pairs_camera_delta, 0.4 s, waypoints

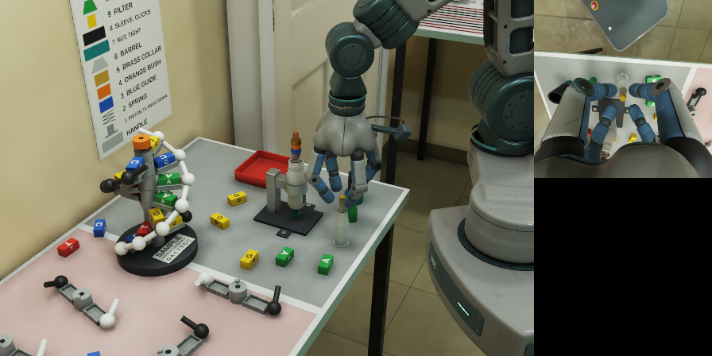R 134 23 1134, 2 86 52, -94 19 -28, 33, tips 0 -26 157, 26 0 158, 0 26 157, -26 0 157. Base. Camera 727, -3 -85 -52

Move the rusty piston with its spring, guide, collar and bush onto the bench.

position x=-12 y=-90 z=-44 rotation rx=-0.2 ry=-12.8 rz=-7.9 grip=+1 thumb thumb_x=+0 thumb_y=+0 thumb_z=+0 index index_x=+0 index_y=+0 index_z=+0 middle middle_x=+0 middle_y=+1 middle_z=+0 ring ring_x=+0 ring_y=+0 ring_z=+0 | base forward=+0 left=+0 turn_left=+0.0
